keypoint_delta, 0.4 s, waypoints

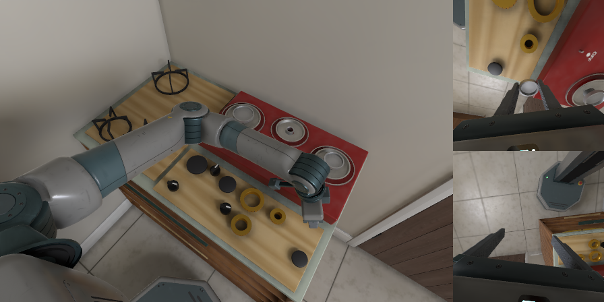R 267 531 -161, 0 100 0, -64 0 77, 128. L 259 718 253, 30 95 -3, 9 0 100, 51. Base. Camera 827, 0 83 56, 100 0 0

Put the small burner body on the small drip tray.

R500500501 L494481654499500488501499513 B500500500
